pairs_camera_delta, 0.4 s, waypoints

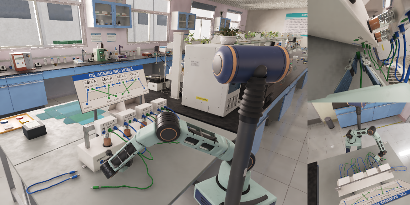R -120 298 1149, 29 -1 96, 23 -97 -7, 12. Base. Camera 727, 2 -94 -34

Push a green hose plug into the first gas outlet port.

position x=-8 y=-5 z=+18 rotation rx=+0.3 ry=-0.3 rz=+0.4 grip=-12 | base forward=+0 left=+0 turn_left=+0.0
